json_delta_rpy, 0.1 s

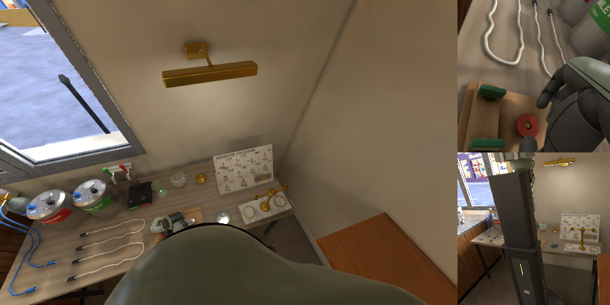R 435 278 30, 0 1 -100, 43 90 1, 28, tips 22 23 129, 22 89 130, 8 52 90, -13 48 80. Base. Head -18 50. Camera 103 -24 1042, 61 -20 -77, -31 -95 0

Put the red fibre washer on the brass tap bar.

{"arm": {"position": {"x": 0.0, "y": -0.1, "z": -4.2}}}
